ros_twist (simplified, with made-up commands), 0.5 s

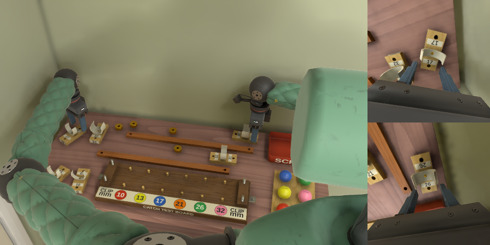R 854 -98 39, 0 0 -100, 94 -34 0, 56. L 956 575 38, 0 0 -100, 68 74 0, 56. Base. Camera -148 223 1022, 74 -4 -67, -6 -100 -1

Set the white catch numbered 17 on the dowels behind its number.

right_twist: {linear: {x: 0.001, y: 0.000, z: -0.037}, angular: {x: 0.00, y: 0.01, z: 0.00}}
right_gripper: {position: 0.056}
left_twist: {linear: {x: -0.001, y: 0.000, z: -0.038}, angular: {x: 0.00, y: 0.00, z: 0.00}}
left_gripper: {position: 0.056}
cmd_vel: {linear: {x: 0.000, y: 0.000}, angular: {z: 0.000}}
